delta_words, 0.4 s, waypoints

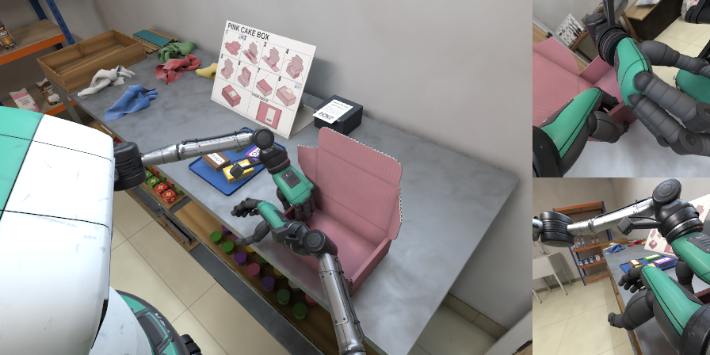R -132 644 483, -84 54 8, -12 -32 94, 57, tips 15 11 124, 21 83 125, 4 83 125, -12 83 121, -28 85 109. L 2 681 532, 1 100 0, -66 0 75, 6, tips 16 -38 123, 21 -59 125, 5 -59 124, -12 -58 120, -28 -57 109. Base. Camera 1510, -7 71 70, 99 10 0

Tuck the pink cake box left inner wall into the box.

R down 11 near 1 tipnear 2 tipleft 4 open 1t501500500i500500500m500500500r500500500l500500500 L right 1 down 2 away 2 tipaway 0 open 8t500504500i500496500m500495500r500495500l500494500 B500500500
